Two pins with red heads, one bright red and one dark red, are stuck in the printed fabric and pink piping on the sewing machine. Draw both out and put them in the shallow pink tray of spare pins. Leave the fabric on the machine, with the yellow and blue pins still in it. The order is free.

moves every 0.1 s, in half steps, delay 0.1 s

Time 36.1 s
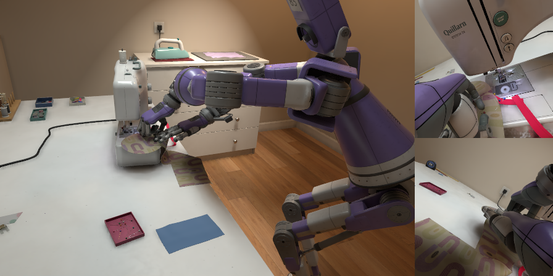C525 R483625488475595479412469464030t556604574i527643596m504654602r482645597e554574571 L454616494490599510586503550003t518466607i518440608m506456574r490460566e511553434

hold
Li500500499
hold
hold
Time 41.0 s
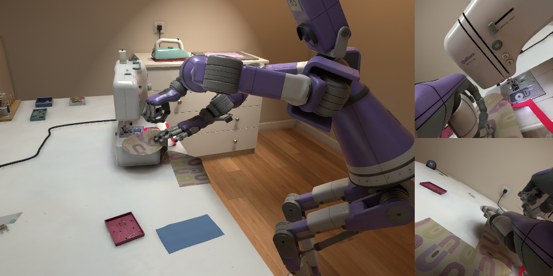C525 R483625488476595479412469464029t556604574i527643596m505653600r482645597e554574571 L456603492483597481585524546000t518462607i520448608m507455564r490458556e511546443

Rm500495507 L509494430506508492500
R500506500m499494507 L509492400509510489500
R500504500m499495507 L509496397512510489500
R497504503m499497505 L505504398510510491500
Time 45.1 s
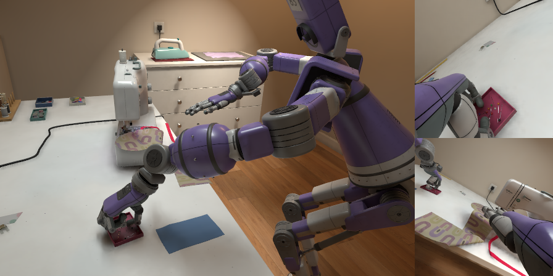C525 R509608512476595482408472472030t556604574i527643596m504653601r482645597e571561598 L450636397500600500595500532010t517471606i517435608m507456572r490460565e543561389

hold
L500494500
L500472500
L501450501
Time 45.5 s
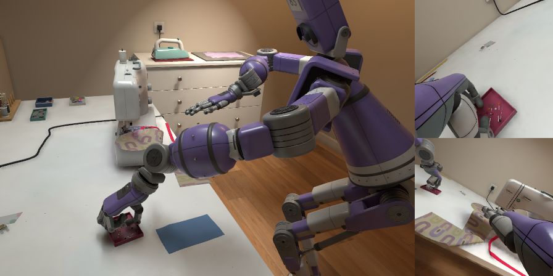C525 R509608512476595482408472472030t556604574i527643596m504653601r482645597e571561598 L450633397500600500595500532010t517471606i517435608m507456574r490460566e543560389

L514436506
L529430514
L544430519
L553430522
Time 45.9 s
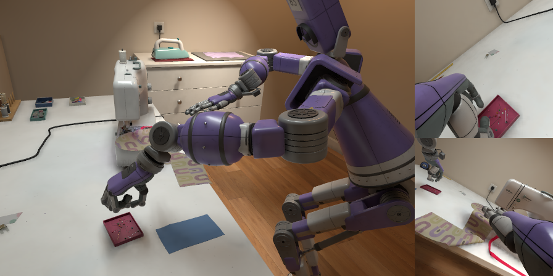C525 R509608512476595482408472472030t556604574i527643596m504653601r482645597e571561598 L456618400499600500595501532010t517471606i517435608m507456574r490460566e551562384

L556430522e543512479
L551438521e535508485
L532464514e517502492
hold
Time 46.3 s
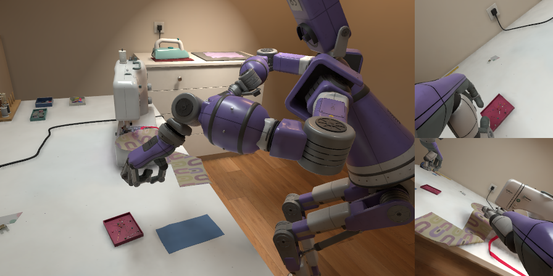C525 R509608512476595482408472472030t556604574i527643596m504653601r482645597e571561598 L466606404499600500595501532010t517471606i517435608m507456574r490460566e559564381

hold
L500500500
hold
hold
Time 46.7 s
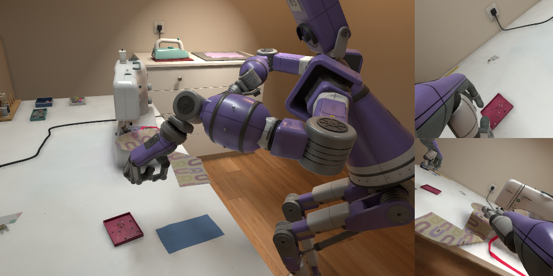C525 R509608512476595482408472472030t556604574i527643596m504653601r482645597e571561598 L466605404500600500595500532010t517471606i517435608m507456574r490460566e559564381

hold
hold
hold
hold
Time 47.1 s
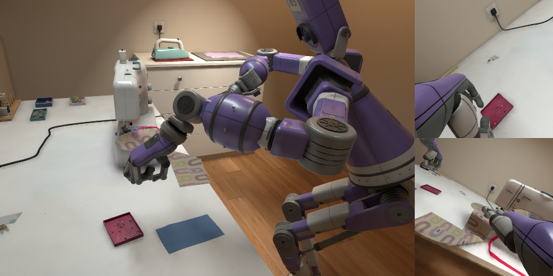C525 R509608512476595482408472472030t556604574i527643596m504653601r482645597e571561598 L466605404500600500595500532010t517471606i517435608m507456574r490460566e559564381

hold
hold
hold
hold
